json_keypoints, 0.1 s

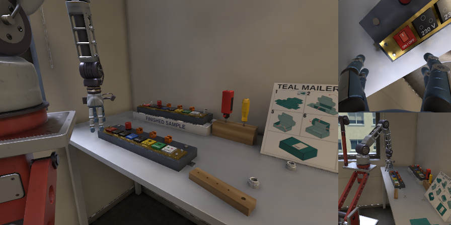R 608 -185 73, 0 -1 -100, -99 11 0, 126, tips 18 -74 147, 18 73 147, -18 73 147, -18 -73 146. Camera -221 -188 324, 88 -39 -25, -41 -91 -1
{"arm": {"points": [607.5, -183.9, 193.2, 680.5, -193.0, 73.6, 535.4, -176.8, 72.9], "thumb": [18.2, -73.9, 146.6], "index": [18.4, 73.1, 146.5], "middle": [-18.4, 73.2, 146.8], "ring": [-18.4, -73.0, 146.5]}}

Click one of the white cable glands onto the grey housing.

{"arm": {"points": [604.3, -185.9, 195.2, 677.4, -194.4, 75.6, 532.1, -179.5, 74.9], "thumb": [18.2, -71.2, 146.5], "index": [18.4, 72.5, 146.4], "middle": [-18.4, 73.9, 146.6], "ring": [-18.4, -72.4, 146.3]}}
